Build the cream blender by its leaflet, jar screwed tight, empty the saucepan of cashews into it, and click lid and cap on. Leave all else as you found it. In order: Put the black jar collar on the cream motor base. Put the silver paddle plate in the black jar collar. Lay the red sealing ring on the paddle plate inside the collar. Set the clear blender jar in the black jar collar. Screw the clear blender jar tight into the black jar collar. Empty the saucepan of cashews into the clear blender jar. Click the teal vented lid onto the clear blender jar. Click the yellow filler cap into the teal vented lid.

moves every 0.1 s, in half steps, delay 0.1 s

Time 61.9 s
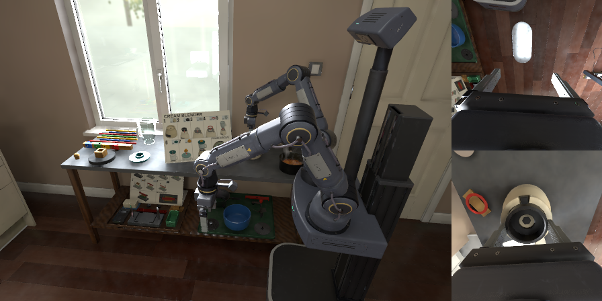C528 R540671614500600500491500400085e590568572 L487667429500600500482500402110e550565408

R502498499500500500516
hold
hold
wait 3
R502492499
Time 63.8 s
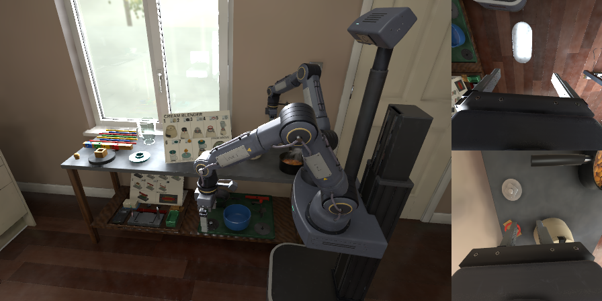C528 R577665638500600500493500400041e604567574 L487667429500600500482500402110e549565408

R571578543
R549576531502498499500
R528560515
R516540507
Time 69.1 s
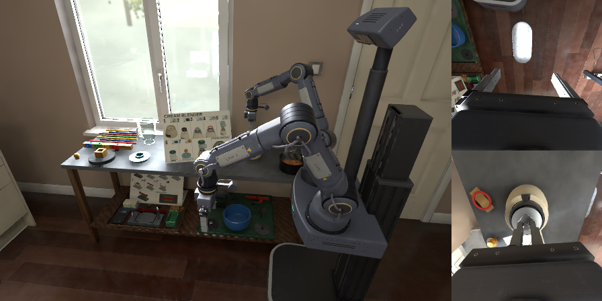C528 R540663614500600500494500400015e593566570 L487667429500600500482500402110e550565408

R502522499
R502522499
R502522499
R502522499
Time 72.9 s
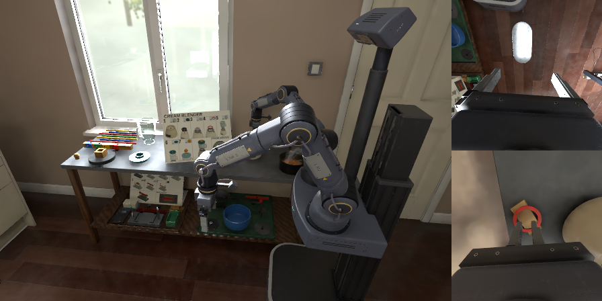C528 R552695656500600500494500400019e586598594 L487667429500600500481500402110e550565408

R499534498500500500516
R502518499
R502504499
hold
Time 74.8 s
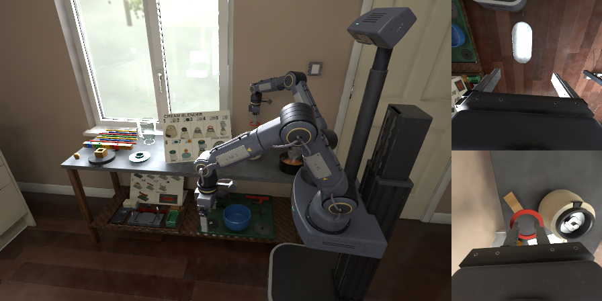C528 R548660641500600500494500400032e591575580 L487667429500600500482500402110e550565408

R470478387
R473510399
R483534431
R491538459
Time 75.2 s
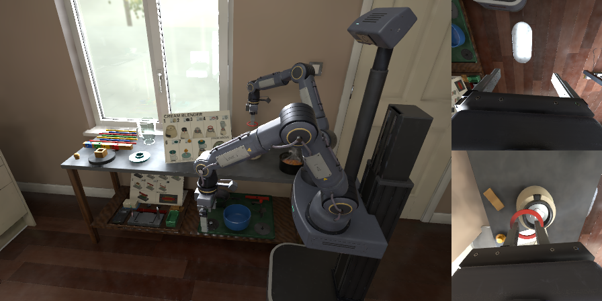C528 R541655617500600500494500400032e595565569 L487667429500600500482500402110e550565408

R496526482
hold
hold
hold
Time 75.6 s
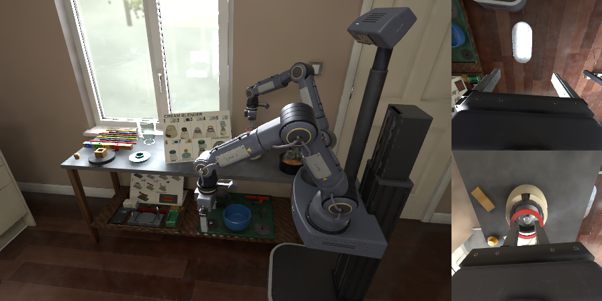C528 R540660614500600500494500400032e594565569 L487667429500600500481500402110e550565408

R502512499
R502526499
R502530499
R502526499
R502522499
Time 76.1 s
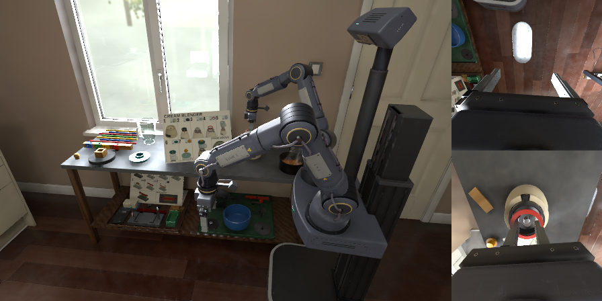C528 R540664614500600500494500400032e593566570 L487667429500600500482500402110e550565408

R502522499
R502522499
R502520499
R502512499
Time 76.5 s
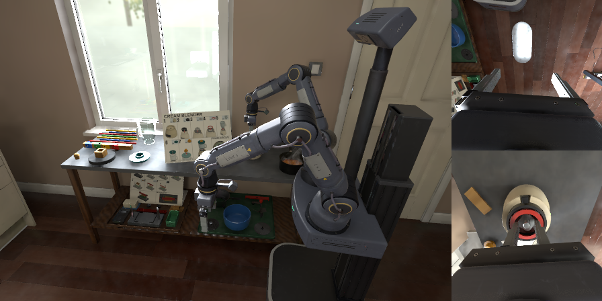C528 R540669614500600500494500400032e591568571 L487667429500600500482500402110e550565408

hold
hold
hold
R502498499500500500490 L516486481500480500491
R502494499500500500490 L531470462500460500473
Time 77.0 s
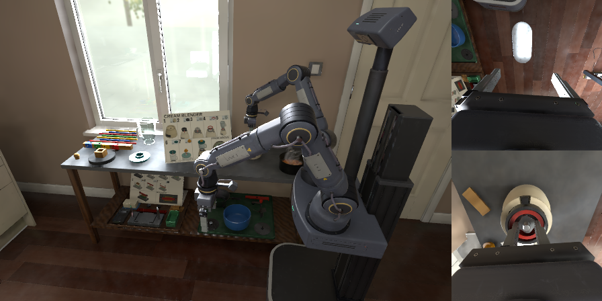C528 R540671614500600500494500400032e590568572 L487667429500600500482500402110e550565408

R502476499501500502490 L538454455500440500500
R502456496501500502506 L538446455500426500460
R510452478500502504500 L536446456500420500460
R519458455502504511527 L534450456500420500470
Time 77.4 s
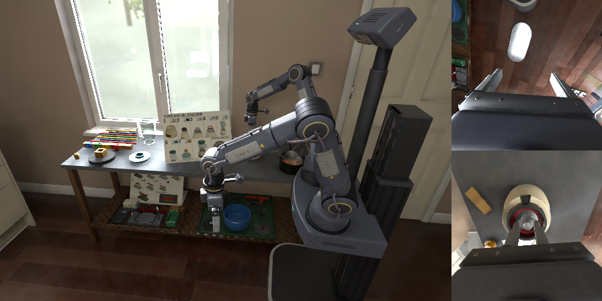C528 R540666614500600500494500400036e592567570 L494658421500600500521500402095e560560405

R529464433502504518500 L534464456500426500500
R535470420501506521529 L533484458500436500500
R539476410500508523500 L528512469500450500500
R539478408501508525500 L518532480500462500500
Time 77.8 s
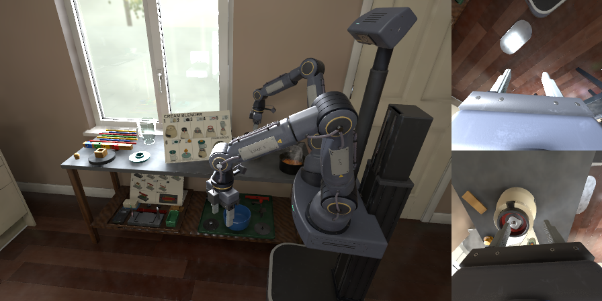C528 R545659602489599501491500400077e605558562 L501651412500600500567500426065e570556403

R535482420503506520500 L510526489500480500500
R528488438501502513500 L502510496500494500500
R517496463
hold
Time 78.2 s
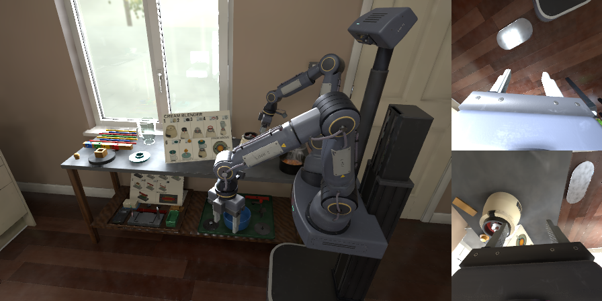C528 R553655584474597504487500401080e624553550 L503656410500600500579500439065e569556403

hold
hold
R503498501500502500500
hold
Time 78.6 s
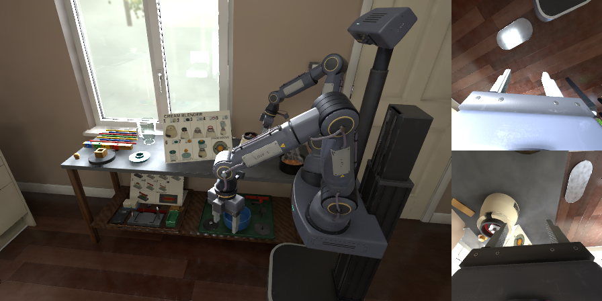C528 R553656584474597503487500401080e623553550 L503656410500600500579500439065e569556403

L504498500
hold
hold
L502498499
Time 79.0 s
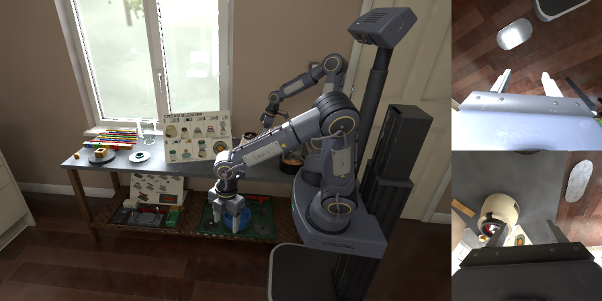C528 R553655584474597504486500401080e624553550 L503656410500600500579500439065e570556403

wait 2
B500502498
B498508494
B496516487
B493526480
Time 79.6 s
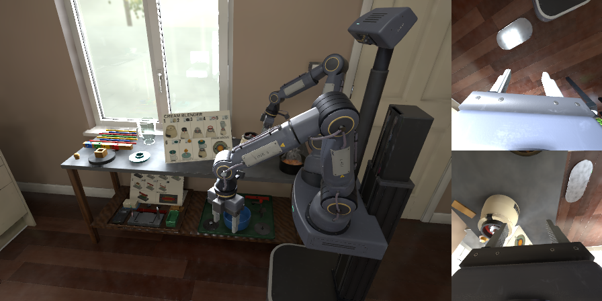C528 R554656583474597504485500401080e624553549 L502655409500600500578500438065e569556402

B492535473
B490542467
B489549461
B487556456
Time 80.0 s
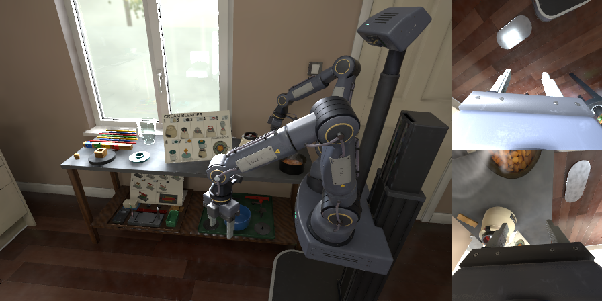C528 R564655572475597506477500403080e630553535 L498656404500600500573500432065e565556392

B486562452
B486566448
B486569446
B485572443
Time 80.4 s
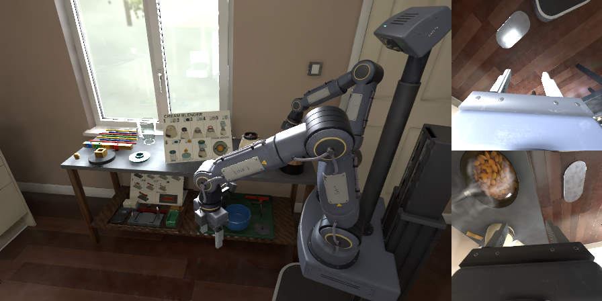C528 R579655553476597509463500407080e639553508 L490655395500600500563500422065e555556375

R500498496 B485572444
B485573443
B485571444
B485568446
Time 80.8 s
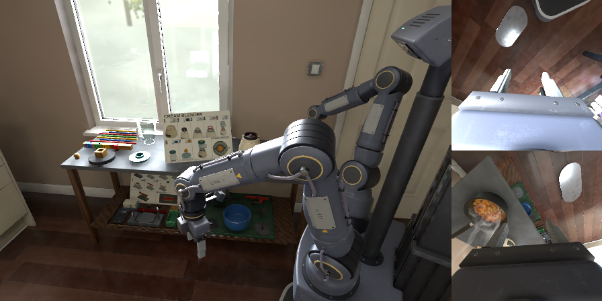C528 R592656528478597513449500414080e644553474 L479655387500600500549500413065e540556357

B486563450
B487558454
B488554458
B490546464
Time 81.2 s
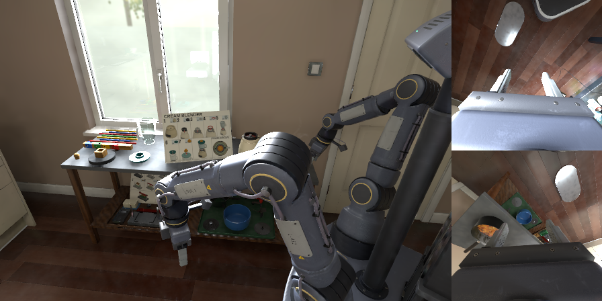C528 R601655502480597517436500423080e644553437 L468656381500600500535500406065e521556340

B491538470
B493531475
B495522483
B497513490
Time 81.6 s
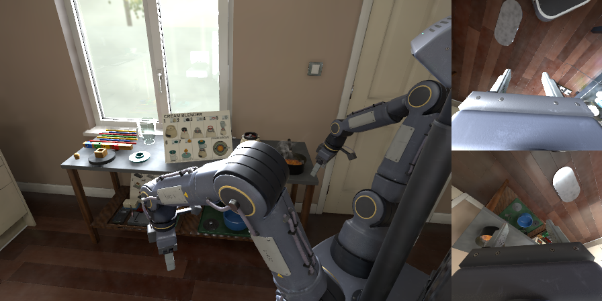C528 R604655491481597518431500428080e642553424 L462656379500600500529500404065e513556335

B499506496
B500506495
B502513490
B504523483
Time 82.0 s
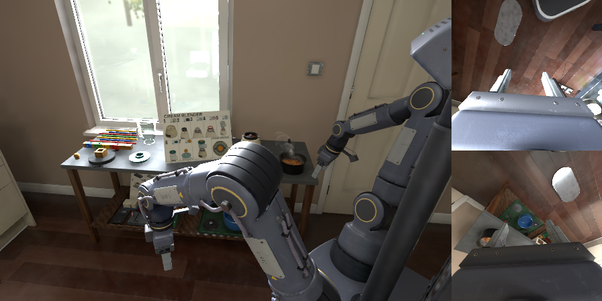C528 R605656488481597518429500429080e640553419 L460655379500600500526500403065e509556333

B506533477
B508541471
B509548465
B511554460
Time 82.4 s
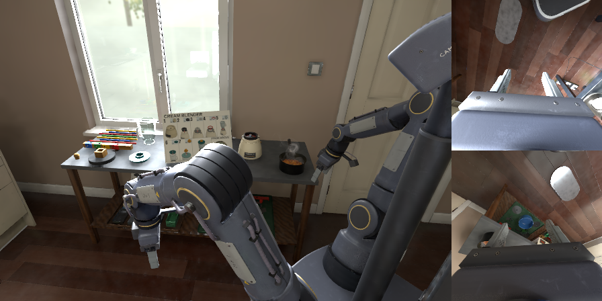C528 R601656480483597520425500434080e634553410 L450655380500600500520500402065e498556332

B512558457
B513564453
B514568450
B515570449
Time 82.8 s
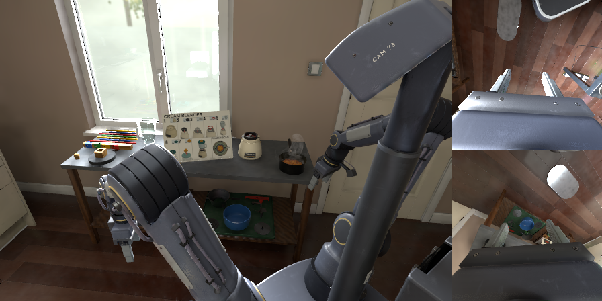C528 R595656465486597522417500444080e619553392 L432656386500600500507500400065e475556331

B516574446
B515572447
B515573447
B515570449
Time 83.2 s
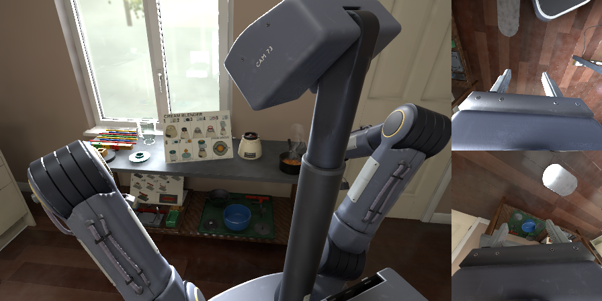C528 R583655446489597524409500459080e592553369 L409656396500600500490500400065e438556336

B514568451
B513564453
B512559457
B511554460
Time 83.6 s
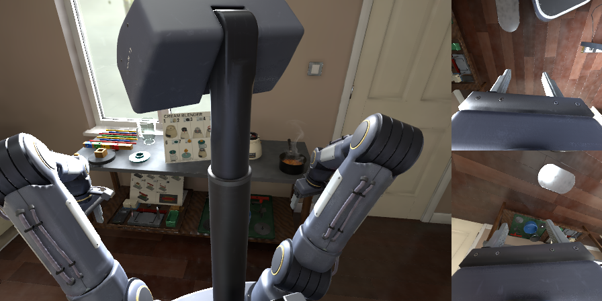C528 R572655435492597525404500470080e575553358 L394656406500600500478500402065e419556341

B509546466
B508540471
B506533476
B504524482
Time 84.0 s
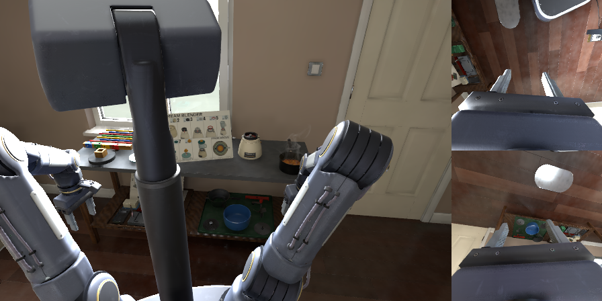C528 R563655427495597526402500480080e557553349 L383656415500600500469500405065e400556349

B502515489
hold
B501505497
B503510494
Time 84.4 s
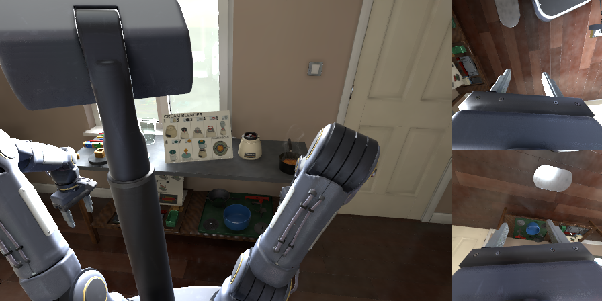C528 R561655424496597526402500483080e551553346 L380655417500600500466500406065e394556352

B505520488
B507529483
B509536478
B511543474
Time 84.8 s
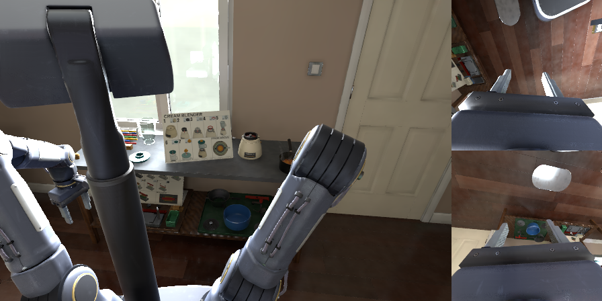C528 R555656422496597526401500486080e544553345 L374655422500600500463500407065e387556355

B513549470
B514555467
R499498498 B516560464
B517565461
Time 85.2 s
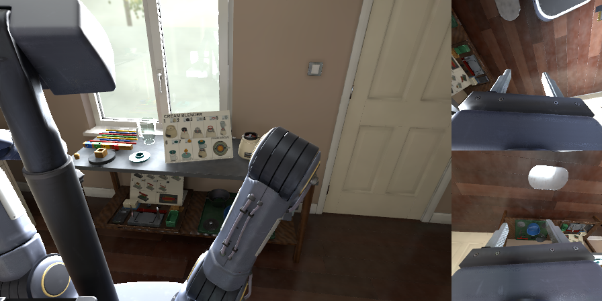C528 R543656417499597526400500495080e526553342 L362655433500600500455500411065e370556365

B518567460
B519572456
B520572456
B520572457
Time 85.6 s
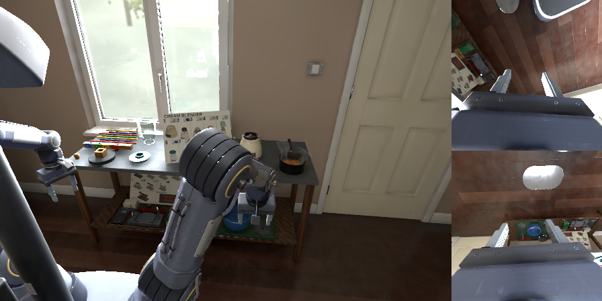C528 R524655413502597526400500507080e499553340 L347656451500600500444500417065e347556381

B520572457
B519572456
B518569458
B517563462
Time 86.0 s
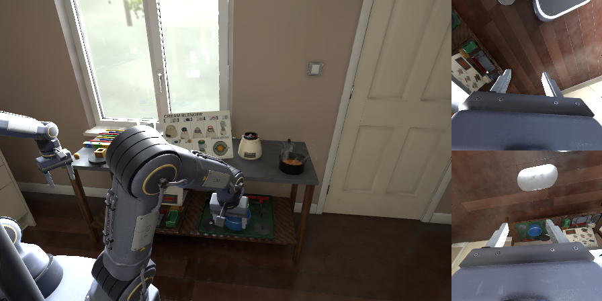C528 R504655411505597525402500519080e470553342 L333656471500600500435500424065e325556402

B516559464
B515554467
B513549470
B510542475
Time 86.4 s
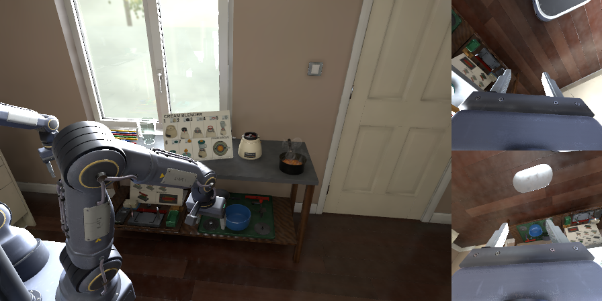C528 R488655412508597525404500529080e447553346 L324656488500600500427500431065e308556421

B508535479
B507528484
B505520488
B503511493
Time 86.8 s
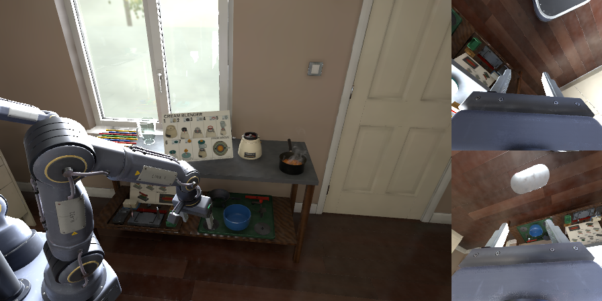C528 R479655413509597524406500534080e433553350 L319656498500600500424500436065e299556433

B502504497
B504505496
B510512492
B516520486
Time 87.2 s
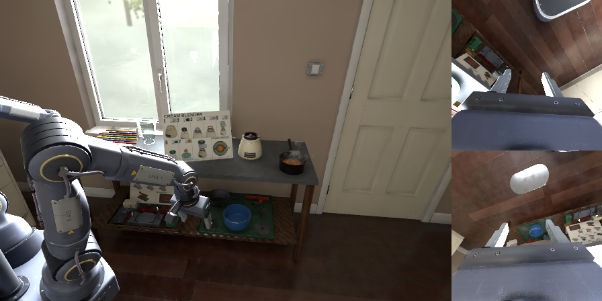C528 R478656413509597524407500536080e430553351 L320655500500600500423500437065e298556436

B522526482
B527532477
B532538473
B536543469
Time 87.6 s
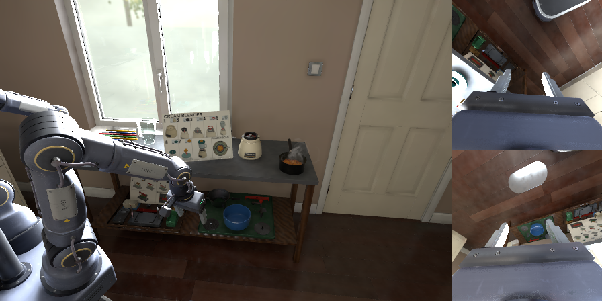C528 R473655421511597524409500542080e420553363 L321655518500600500419500442065e294556457

B540546466
B544550463
B547554461
B549556459
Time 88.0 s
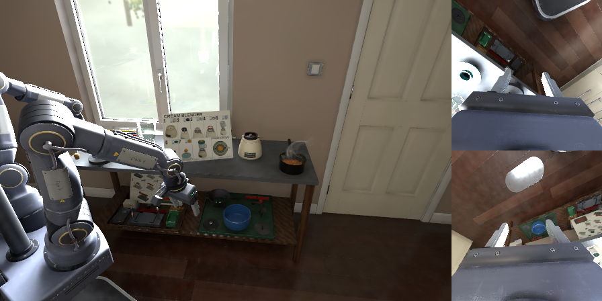C528 R467655430513597523413500550080e411553375 L324655541500600500414500450065e293556478

B548555460
B548555459
B547554460
B548555460
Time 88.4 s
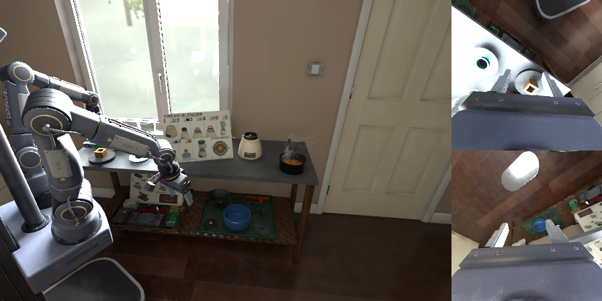C528 R460655445516597521420500560080e399553396 L331655572500600500408500460065e293556512

B546552462
B541547466
B539545467
B535541471
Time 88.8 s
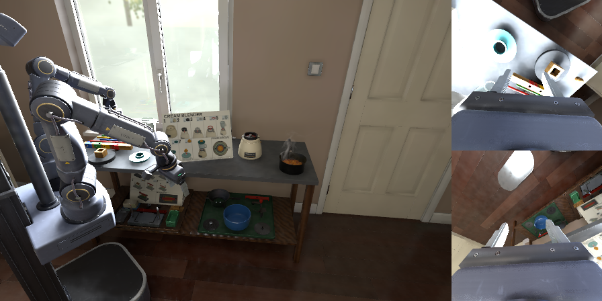C528 R456655458518597519426500568080e389553417 L341655598500600500405500470065e297556544

B529534475
B524529479
B518522484
B513515489
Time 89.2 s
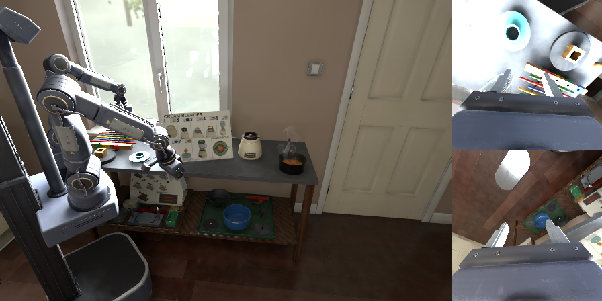C528 R454655468519597518432500573080e383553434 L350656616500600500403500477065e302556568

B507508494
hold
hold
hold
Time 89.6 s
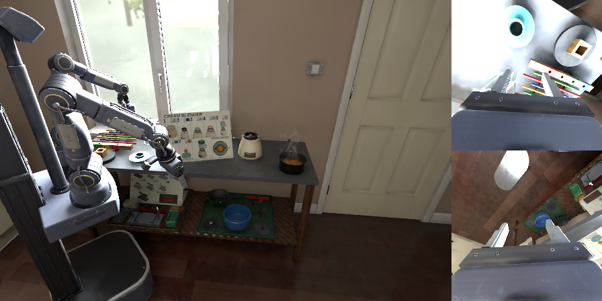C528 R454655469519597517432500574080e383553436 L351656618500600500402500478065e303556571

hold
hold
hold
hold
L506494522500494500500
